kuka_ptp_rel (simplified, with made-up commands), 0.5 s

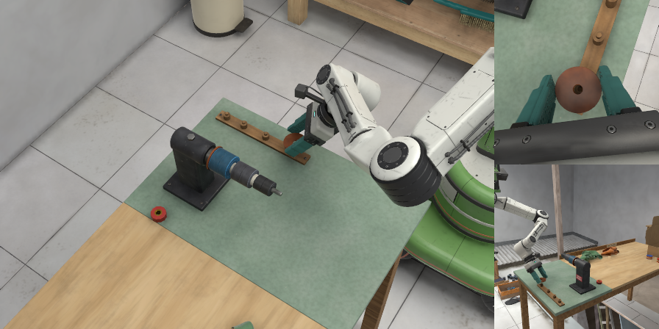R joints 10 69 118 116 -20 -69 95, 494 -417 59, 29 -54 -79, -88 -47 0, 57. Torso joints 520. Base. Camera 1308 82 1256, -47 -37 -80, -58 82 -4

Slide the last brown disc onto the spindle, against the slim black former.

PTP_REL {A1 -7.96, A2 -2.30, A3 -5.32, A4 5.53, A5 -2.29, A6 -3.11, A7 -8.57}
GRIP(47.0)
